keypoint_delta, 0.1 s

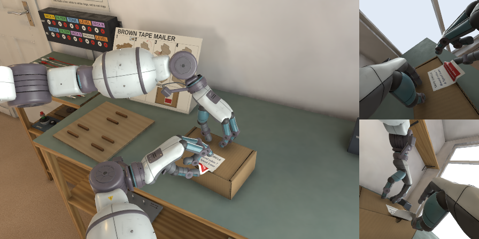R 23 580 592, 78 58 24, 54 -81 21, 31, tips 21 20 153, 23 88 155, 9 55 93. L 75 611 722, 1 100 1, -86 0 52, 28, tips 22 -34 153, 30 -82 154, 6 -82 154. Base. Camera 710, -4 59 81, 100 6 0

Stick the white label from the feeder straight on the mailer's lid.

R497504499506492503499499500t500505499i500498499m500500500 L499484500499500502506500497t499502500i500499501m500500500 B500500500
